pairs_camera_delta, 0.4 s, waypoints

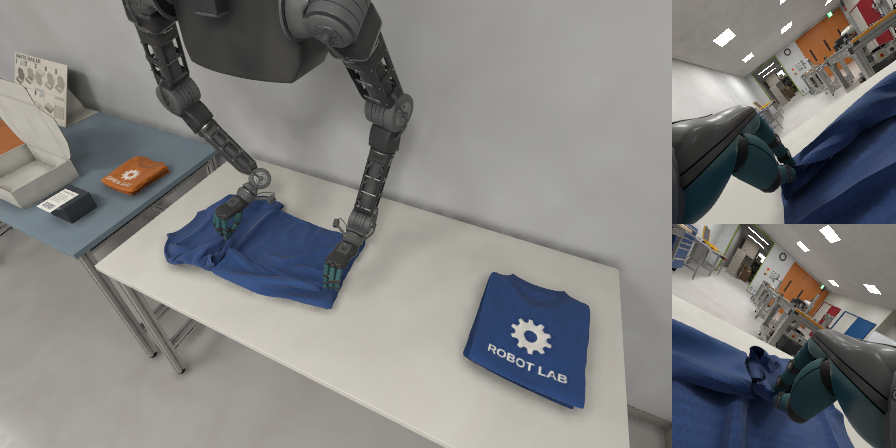R -370 38 1252, -29 87 40, -64 14 -76, 0, tips 15 37 123, 22 48 125, 5 43 124, -13 47 121. L -21 182 1125, -24 93 26, 41 -15 90, 0, tips 17 -40 124, 21 -53 126, 2 -47 125, -13 -47 122. Base. Camera 1745, 0 -73 -69

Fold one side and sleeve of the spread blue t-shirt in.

R: position x=-1 y=+0 z=+0 grip=+33 thumb thumb_x=+0 thumb_y=-18 thumb_z=+2 index index_x=-1 index_y=+23 index_z=+0 middle middle_x=-1 middle_y=+25 middle_z=+1 ring ring_x=+0 ring_y=+21 ring_z=+0 | L: position x=+0 y=+0 z=+0 rotation rx=+0.5 ry=+0.0 rz=+0.0 thumb thumb_x=+4 thumb_y=-36 thumb_z=-20 index index_x=-3 index_y=+25 index_z=-12 middle middle_x=+3 middle_y=+9 middle_z=-6 ring ring_x=+0 ring_y=+0 ring_z=+0 | base forward=+0 left=+0 turn_left=+0.0
